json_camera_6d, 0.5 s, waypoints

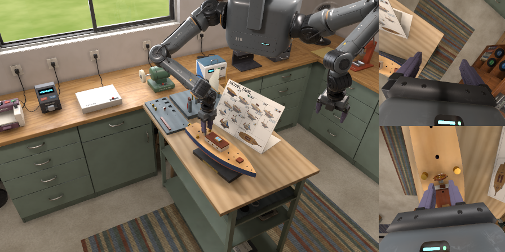R 95 13 1718, 0 80 60, 77 -38 51, 34. L 604 -50 1350, 20 57 80, 77 41 -49, 94. Base. Camera 1237, 0 -79 -61
{"right": {"position": [0.095, 0.013, 1.718], "rotation": [-0.637, -0.462, 0.618, 0.771, -0.383, 0.508], "gripper": 0.034}, "left": {"position": [0.604, -0.050, 1.350], "rotation": [0.609, -0.707, 0.359, 0.768, 0.414, -0.488], "gripper": 0.094}, "base": [0.000, 0.000, 0.000]}

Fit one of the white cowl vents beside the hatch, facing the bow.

{"right": {"position": [0.090, -0.010, 1.719], "rotation": [-0.803, -0.243, 0.543, 0.587, -0.476, 0.655], "gripper": 0.029}, "left": {"position": [0.603, -0.049, 1.350], "rotation": [0.609, -0.706, 0.361, 0.768, 0.413, -0.488], "gripper": 0.094}, "base": [0.000, 0.000, 0.000]}
